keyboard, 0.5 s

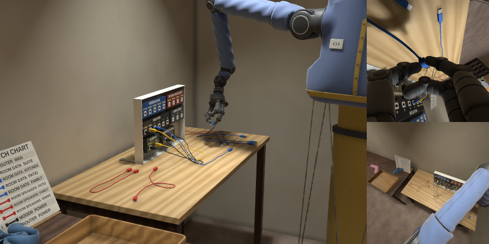R 169 593 2500, -18 77 -62, 59 -42 -69, 0, tips 0 -24 168, 15 2 172, -15 -25 119. Base. Camera 1573, 0 23 97, 100 0 0

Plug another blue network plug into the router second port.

> a56 r23 s72 i1 e31 j1
